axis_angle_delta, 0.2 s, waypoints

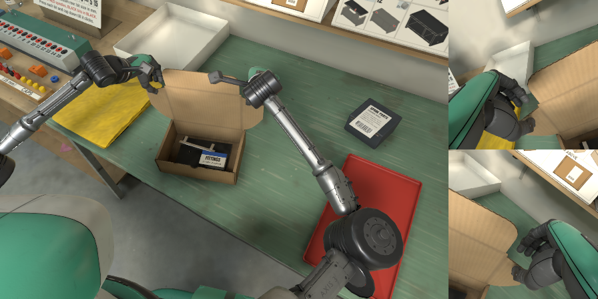R 650 -148 229, 18 18 -97, 98 -4 18, 24, tips 15 28 124, 21 66 125, 4 68 125, -12 67 122, -28 70 110. L 650 126 231, 17 -17 -97, -99 -4 -17, 26, tips 15 -26 124, 21 -66 125, 4 -68 125, -12 -67 122, -27 -70 109. Base. Camera 74 -237 838, 53 17 -83, 21 -98 -6

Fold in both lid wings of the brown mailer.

right position: 0.0 0.0 -2.2; rotation: 0.30 -0.94 -0.13 0.1; gripper: 1.7; thumb: 0.0 0.2 0.0; index: 0.0 -0.4 0.0; middle: 0.0 -0.5 0.0; ring: 0.0 -0.5 0.0; little: 0.0 -0.6 0.0
left position: 0.0 0.0 -2.3; rotation: -0.48 -0.59 0.65 0.1; gripper: 1.9; thumb: 0.0 -0.4 0.0; index: 0.0 0.4 0.0; middle: 0.0 0.4 0.0; ring: 0.0 0.5 0.0; little: 0.0 0.5 0.0
base: 0.0 0.0 0.0
